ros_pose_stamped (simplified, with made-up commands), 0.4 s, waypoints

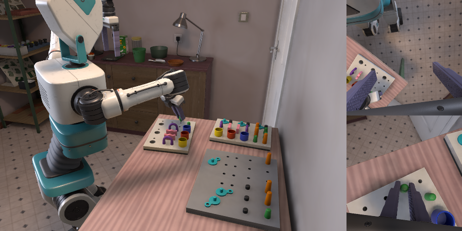R 581 -4 861, 45 9 -89, 19 -98 0, 19. L 309 209 1214, 0 0 -100, 0 100 0, 128. Camera -212 -1112 1555, 50 74 -45, 83 -56 0
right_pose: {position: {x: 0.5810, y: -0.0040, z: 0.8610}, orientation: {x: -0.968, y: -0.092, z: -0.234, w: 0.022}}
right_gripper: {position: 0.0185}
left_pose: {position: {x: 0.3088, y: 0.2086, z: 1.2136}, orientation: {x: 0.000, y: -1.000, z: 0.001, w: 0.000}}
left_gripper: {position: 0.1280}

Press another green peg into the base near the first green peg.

right_pose: {position: {x: 0.5807, y: -0.0044, z: 0.8504}, orientation: {x: -0.968, y: -0.093, z: -0.234, w: 0.022}}
right_gripper: {position: 0.0000}
left_pose: {position: {x: 0.3087, y: 0.2085, z: 1.2136}, orientation: {x: 0.001, y: -1.000, z: 0.001, w: 0.000}}
